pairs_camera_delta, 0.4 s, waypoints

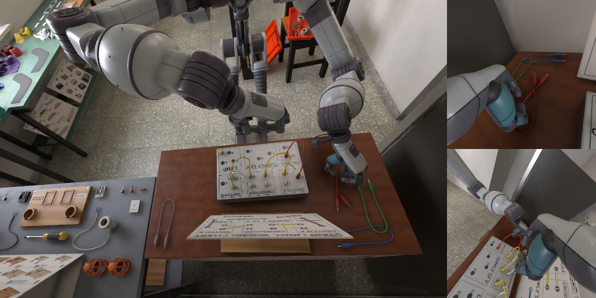R 112 -49 575, 16 49 86, 99 -10 -13, 8, tips 24 38 133, 26 78 135, 9 54 93. L 430 107 773, 2 61 79, -76 -51 42, 8, tips 24 -38 133, 26 -78 135, 9 -55 93. Base. Camera 799, -16 -48 -86

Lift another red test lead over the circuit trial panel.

R: position x=+0 y=+0 z=+0 grip=+1 thumb thumb_x=+0 thumb_y=+0 thumb_z=+0 index index_x=+0 index_y=+0 index_z=+0 middle middle_x=+0 middle_y=+0 middle_z=+0 | L: position x=+5 y=+6 z=+7 rotation rx=-0.4 ry=+1.0 rz=+0.8 grip=+1 thumb thumb_x=+0 thumb_y=+1 thumb_z=+0 index index_x=+0 index_y=+0 index_z=+0 middle middle_x=+0 middle_y=+0 middle_z=+0 | base forward=+0 left=+0 turn_left=+0.0
